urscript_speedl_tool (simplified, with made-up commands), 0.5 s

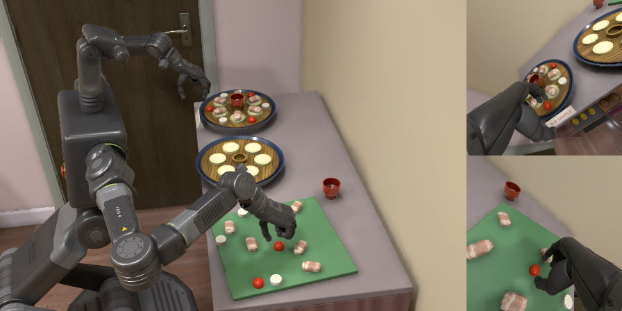R 70 1005 1036, 0 100 0, 100 1 8, 23, tips 15 20 124, 15 74 125, 6 43 74, -10 41 65, -22 39 60. L -190 944 1714, 0 100 0, -100 0 -5, 62, tips 15 -8 124, 24 -85 126, 6 -86 126, -10 -40 66, -22 -39 60. Base. Camera 1063, -3 58 81, 100 5 0

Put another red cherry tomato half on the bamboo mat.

right: speedl(in_tool([0.003, 0.001, 0.000, 0.00, 0.00, 0.00]), a=5)
right: rq_move(193)
right: set_thumb([0.000, 0.000, 0.000])
right: set_index([0.000, 0.000, 0.000])
right: set_middle([0.000, 0.000, 0.000])
right: set_ring([0.000, 0.000, 0.000])
right: set_little([0.000, 0.000, 0.000])
left: speedl(in_tool([0.000, 0.000, 0.000, 0.00, 0.00, 0.00]), a=5)
left: rq_move(89)
left: set_thumb([0.000, 0.000, 0.000])
left: set_index([0.000, 0.000, 0.000])
left: set_middle([0.000, 0.000, 0.000])
left: set_ring([0.000, 0.000, 0.000])
left: set_little([0.000, 0.000, 0.000])
set_base([0.000, 0.000, 0.000])
